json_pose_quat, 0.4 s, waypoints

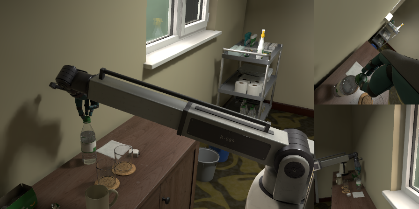R 845 39 232, 0 0 -100, 9 -100 0, 20, tips 15 30 122, 24 65 123, 6 65 123, -9 31 78, -18 32 70. Camera 32 942 806, 43 -81 -40, -88 -48 3
{"arm": {"position": [0.845, 0.039, 0.232], "rotation": [0.001, 0.999, 0.046, 0.001], "gripper": 0.020, "thumb": [0.015, 0.030, 0.122], "index": [0.024, 0.065, 0.123], "middle": [0.006, 0.065, 0.123], "ring": [-0.009, 0.031, 0.078], "little": [-0.018, 0.032, 0.070]}}

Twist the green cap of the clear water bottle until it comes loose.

{"arm": {"position": [0.845, 0.038, 0.226], "rotation": [0.002, 0.975, 0.220, -0.002], "ring": [-0.009, 0.031, 0.077], "little": [-0.018, 0.032, 0.071]}}
